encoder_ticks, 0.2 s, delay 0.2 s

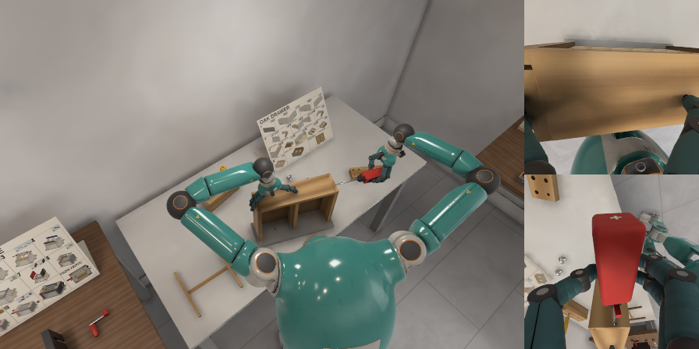R joints 136 90 -113 106 -54 77 23, 439 -286 274, -4 25 -97, -98 -19 -1, 35, tips 0 -22 142, 12 30 148, -12 29 147. L joints 113 78 -74 127 -68 79 -7, 376 142 264, 4 -19 -98, 14 -97 19, 126, tips 0 92 134, 12 -94 133, -12 -95 133. Torso joints 449. Base. Camera -337 269 1403, 60 -7 -80, -13 -99 -2
3595,3072,761,3252,1437,2925,2305,35,0,-22,142,12,30,148,-12,29,147,3332,2932,1209,3490,1274,2944,1964,126,0,92,134,12,-94,133,-12,-95,133,449,0,0,2048

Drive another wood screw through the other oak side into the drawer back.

3597,3062,766,3259,1444,2917,2321,20,0,16,120,12,-10,130,-12,-10,130,3333,2928,1208,3489,1272,2941,1966,126,0,92,135,12,-87,137,-12,-85,139,449,0,0,2048
